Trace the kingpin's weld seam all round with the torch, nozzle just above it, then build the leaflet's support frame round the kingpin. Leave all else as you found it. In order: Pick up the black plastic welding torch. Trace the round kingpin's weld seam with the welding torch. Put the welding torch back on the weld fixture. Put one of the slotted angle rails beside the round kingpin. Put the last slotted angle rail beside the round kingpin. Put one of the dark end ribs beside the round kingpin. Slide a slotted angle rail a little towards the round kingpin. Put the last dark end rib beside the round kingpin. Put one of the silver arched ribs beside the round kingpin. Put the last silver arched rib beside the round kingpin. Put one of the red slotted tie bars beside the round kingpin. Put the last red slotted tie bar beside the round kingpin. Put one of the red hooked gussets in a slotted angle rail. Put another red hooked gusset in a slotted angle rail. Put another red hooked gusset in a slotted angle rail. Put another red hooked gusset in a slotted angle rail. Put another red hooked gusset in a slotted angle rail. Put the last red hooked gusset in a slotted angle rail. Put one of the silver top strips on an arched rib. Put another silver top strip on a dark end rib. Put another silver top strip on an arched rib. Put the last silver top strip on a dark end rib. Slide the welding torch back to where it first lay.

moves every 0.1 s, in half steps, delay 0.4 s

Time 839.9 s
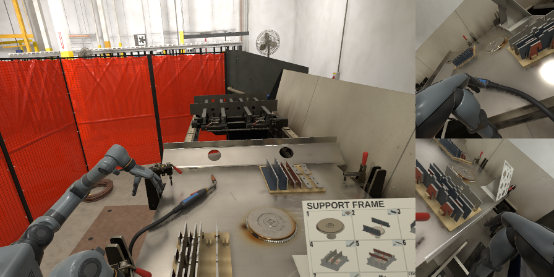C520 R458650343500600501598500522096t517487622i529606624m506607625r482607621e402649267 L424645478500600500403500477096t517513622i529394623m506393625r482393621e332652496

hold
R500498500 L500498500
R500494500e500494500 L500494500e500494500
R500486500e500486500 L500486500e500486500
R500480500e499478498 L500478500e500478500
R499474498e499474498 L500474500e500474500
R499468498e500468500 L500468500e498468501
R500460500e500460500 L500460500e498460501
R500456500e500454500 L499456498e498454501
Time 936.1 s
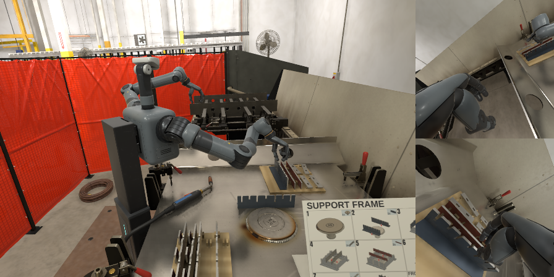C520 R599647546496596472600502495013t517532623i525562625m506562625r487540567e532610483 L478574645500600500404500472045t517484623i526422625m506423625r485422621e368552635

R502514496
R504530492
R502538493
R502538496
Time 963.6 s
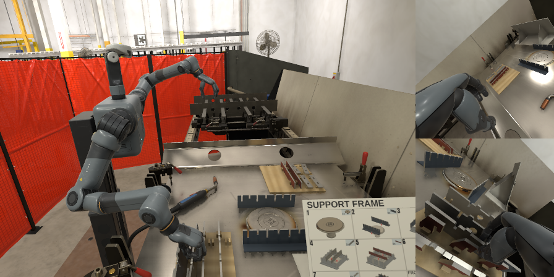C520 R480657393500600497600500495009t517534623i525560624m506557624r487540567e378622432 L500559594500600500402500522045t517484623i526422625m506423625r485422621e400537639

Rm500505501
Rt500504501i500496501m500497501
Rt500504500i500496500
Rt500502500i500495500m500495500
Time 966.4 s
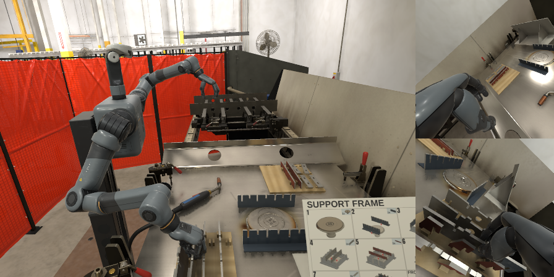C520 R481653393499600498600501496000t516538623i524555624m506555624r487542556e378621430 L501559594500600500402500522045t517484623i526422625m506423625r485422621e400537639

hold
hold
hold
R500494503
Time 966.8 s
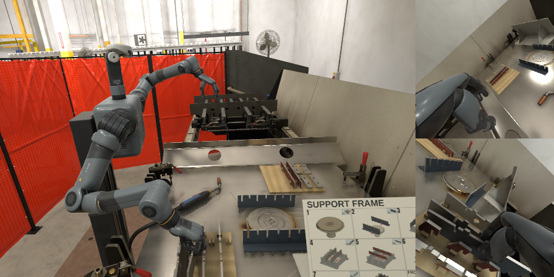C520 R481650393499600498600501497000t516538623i524555624m506555624r487542556e379621429 L501559594500600500402500522045t517484623i526422625m506423625r485422621e400537639

hold
R500494503
hold
hold
hold
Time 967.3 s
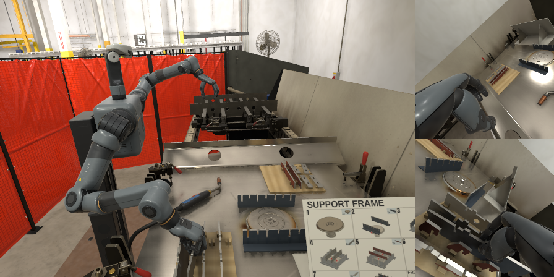C520 R481650393499600498600501497000t516538623i524555624m506555624r487542556e379621429 L501559594500600500402500522045t517484623i526422625m506423625r485422621e400537639

hold
R499494493
R500496482502500499500
R502498477
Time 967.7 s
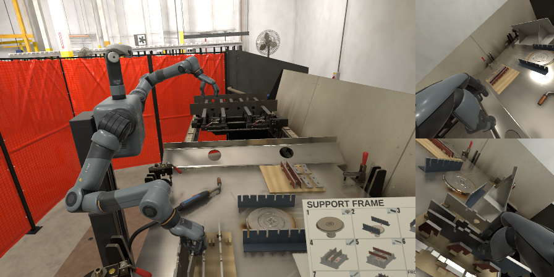C520 R482650393499600498600501497000t516538623i524555624m506555624r487542556e379621429 L501559594500600500402500522045t517484623i526422625m506423625r485422621e400537639

R500502479
R501504483
R498508488
R499510493
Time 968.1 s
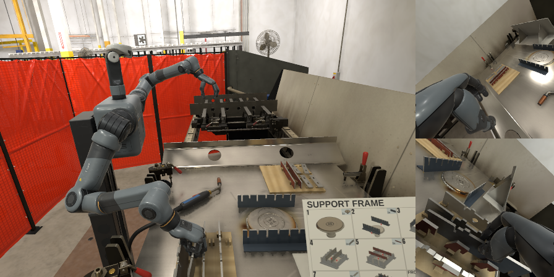C520 R482651391499600498600501497000t516538623i524555624m506555624r487542556e380621428 L501559594500600500402500522045t517484623i526422625m506423625r485422621e400537639

R497512497t505526488i499485493r500501500
R500510500
R498510501
R498510501
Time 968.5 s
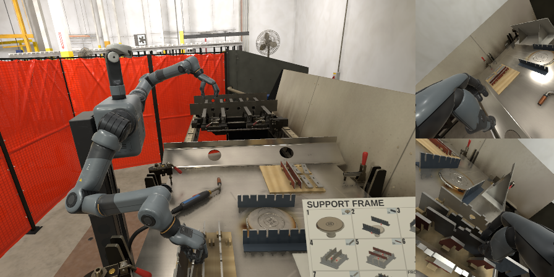C520 R482653387500600498600500497000t516538623i524555624m506555624r487542556e381621427 L501559594500600500402500522045t517484623i526422625m506423625r485422621e400537639

R498512501
hold
hold
hold
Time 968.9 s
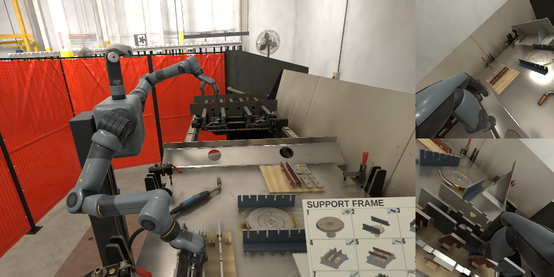C520 R482656387500600498600500497000t517538623i524555624m506554624r486543556e381621427 L501559594500600500402500522045t517484623i526422625m506423625r485422621e400537639

hold
R501500502
R501504502498500501500t502515495i499493497m500494497
Rt501500500i500500501m500499500
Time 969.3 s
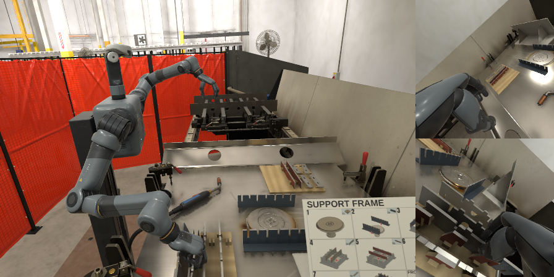C520 R482657387500600498600500497000t516538623i524554624m506554624r486543556e381621428 L501559594500600500402500522045t517484623i526422625m506423625r485422621e400537639

Rt500499500i500501500m500501500
Rt500499500i500502500m500502500
Rt500499499i500502499m500503499
Ri500502500m500503500
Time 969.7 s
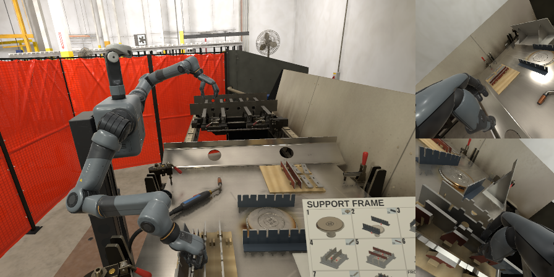C520 R482657387501600498600499497001t516537623i524554624m506554624r486543556e381621428 L501559594500600500402500522045t517484623i526422625m506423625r485422621e400537639

Rm500503500
Rm500504501
R500502500
hold
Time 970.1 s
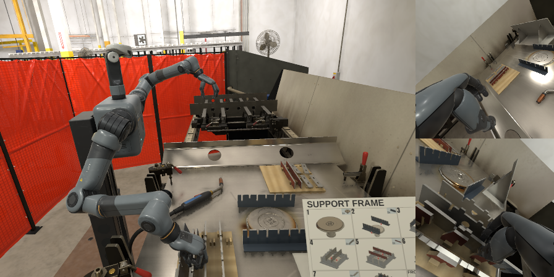C520 R482658387500600498600500497005t516534623i524556624m506555623r486543556e381621428 L501559594500600500402500522045t517484623i526422625m506423625r485422621e400537639

R497500500m500503501
hold
R497500500m500502501
hold
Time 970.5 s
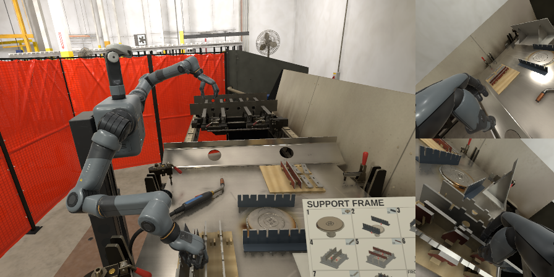C520 R482658387500600498600500497007t516534623i524557624m506557624r486543556e381621428 L501559594500600500402500522045t517484623i526422625m506423625r485422621e400537639

hold
Rm500499500
hold
hold
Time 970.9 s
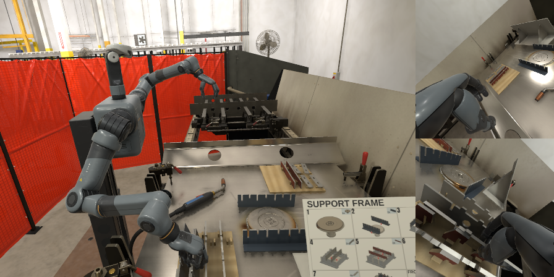C520 R481658387500600498600500497008t516534623i524557624m506559624r486543556e380621428 L501559594500600500402500522045t517484623i526422625m506423625r485422621e400537639

Rm500499500
R500500497
hold
hold
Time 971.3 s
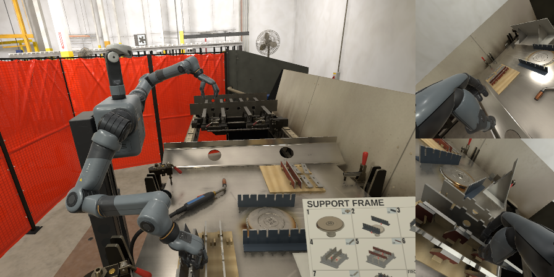C520 R481658387500600498600500497008t516534623i524557624m506559625r486543556e380621428 L501559594500600500402500522045t517484623i526422625m506423625r485422621e400537639

hold
hold
Rt501501501
R501500504
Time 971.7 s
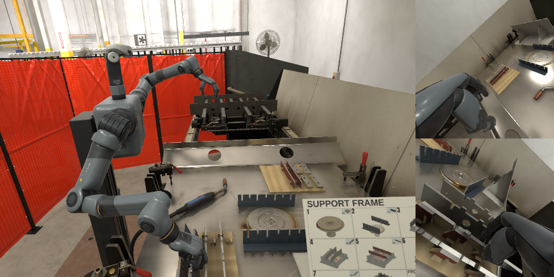C520 R481658386500600498600500497008t516533623i524557624m506558625r486543556e380621428 L501559594500600500402500522045t517484623i526422625m506423625r485422621e400537639

R501500510t501502500
R502500514500498500500
R501500517t500502499
R501500517
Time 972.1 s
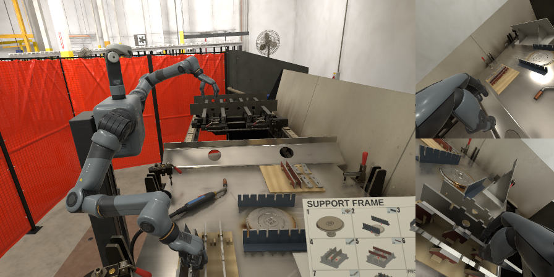C520 R481658386500600498600500497008t517533623i524557624m506558625r486543556e380621428 L501559594500600500402500522045t517484623i526422625m506423625r485422621e400537639

R500500516
R502500512
R501500507
Rt500501499
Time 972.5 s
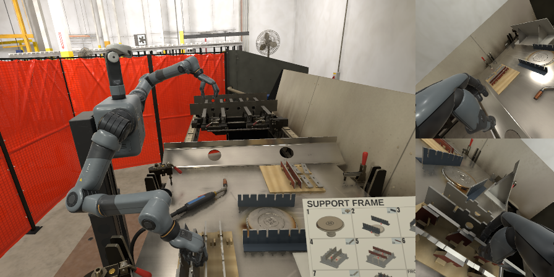C520 R481658390500600498600500498007t517534623i524557624m506558625r486543556e380621429 L501559594500600500402500522045t517484623i526422625m506423625r485422621e400537639

hold
hold
Rt500499501i500501501m500499500r500498505
Rt500498501i500497501m500495500r500497510
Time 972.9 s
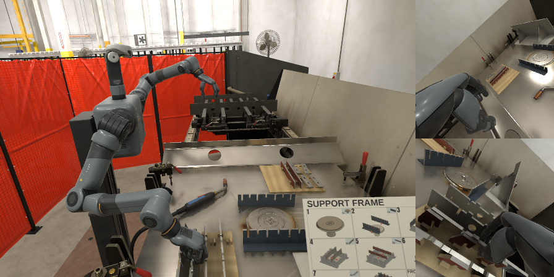C520 R481658392500600498600500498007t517534623i524557624m506558625r486543556e379622430 L501559594500600500402500522045t517484623i526422625m506423625r485422621e400537639

Rt500498501
Rt500499500i499494500m500495500
Rt501509498i500496498m500497498
Rt502521493i499492496m500494496r500501498
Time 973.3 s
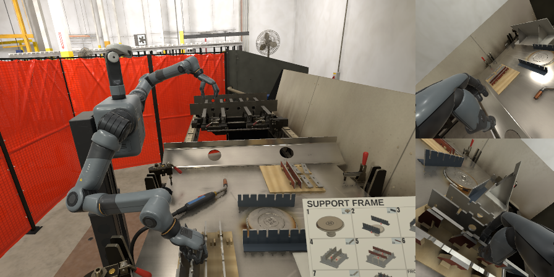C520 R481658392500600498600500498007t517534623i524558625m506557625r487542559e379622430 L501559594500600500402500522045t517484623i526422625m506423625r485422621e400537639

Rt504530488i499489494m500490493r500500497
Rt504528488i499488494m500488493
Rt504527488i499486494m500487493r500500497
R502500499r500500497
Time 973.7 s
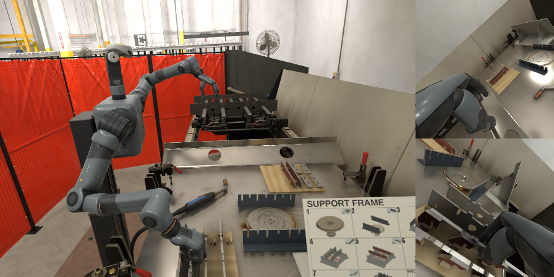C520 R481658392500600498600500498004t517533623i524553624m506553624r487540566e379622430 L501559594500600500402500522045t517484623i526422625m506423625r485422621e400537639

hold
R503500500r500500497
R504500499
R504502499
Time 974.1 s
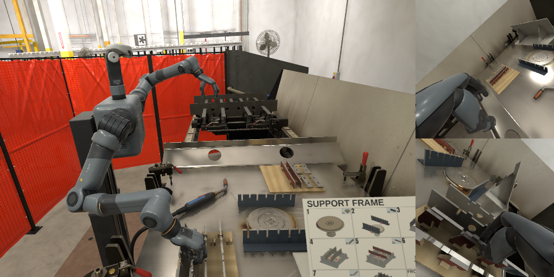C520 R482658392500600498600500498001t516537623i524553624m506554624r487540562e379622430 L501559594500600500402500522045t517484623i526422625m506423625r485422621e400537639

Rr500501498
R503502500
R504502499
R504502499r500501499
